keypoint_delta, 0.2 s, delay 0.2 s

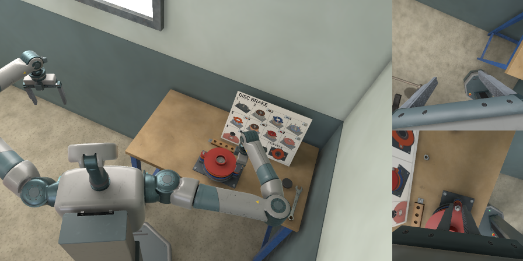R 331 1345 779, -1 100 0, -30 -1 -95, 27. L -628 1172 1010, 0 100 0, 100 0 9, 128. Base. Camera 1442, 7 80 60, 100 -8 0

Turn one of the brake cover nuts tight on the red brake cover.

R501484501499499499501499499 L500500500 B500500500
